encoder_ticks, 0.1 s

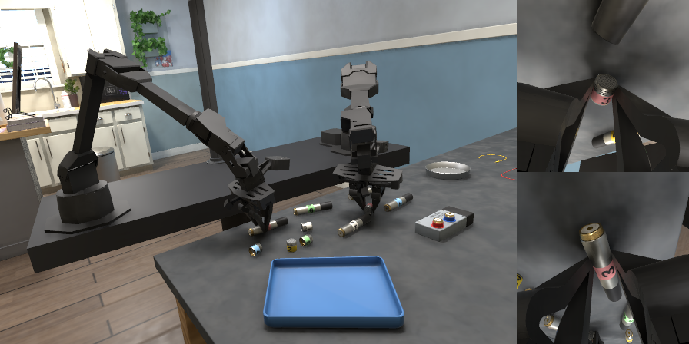R joints 44 30 96 15 45 -60, 380 -114 18, 0 25 -97, -100 -6 -2, 19. L joints 42 54 50 -4 92 160, 453 142 16, -16 24 -96, -88 -47 3, 19. Camera 1051 -428 370, -87 41 -29, 45 89 -10
2545,2385,3146,2215,2558,1371,19,2521,2665,2620,1998,3091,3870,19

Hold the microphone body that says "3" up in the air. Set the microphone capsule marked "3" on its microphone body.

2576,2355,3137,2115,2572,1397,9,2505,2651,2582,2055,3153,3779,9
